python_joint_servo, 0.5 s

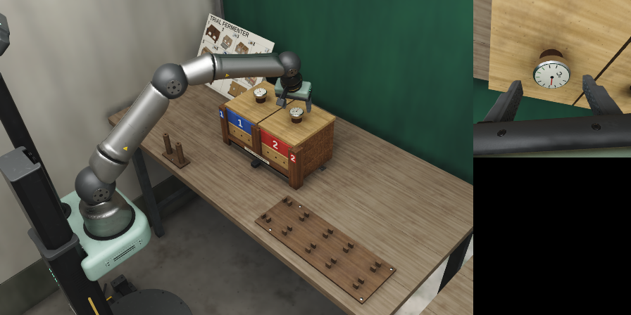R joints 12 43 -12 61 25 64 126, 722 -168 238, 31 15 -94, -44 90 -1, 75. Torso joints 503. Base. Camera -271 -1111 1234, 45 60 -66, 74 -66 -9
arm.servo_j([0.210, 0.757, -0.204, 1.063, 0.430, 1.110, 2.196])
arm.gripper.move(0.075)
torso.move(0.503)
base.move(0.000, 0.000, 0.000)

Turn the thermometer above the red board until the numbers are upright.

arm.servo_j([0.215, 0.780, -0.194, 1.106, 0.446, 1.058, 2.173])
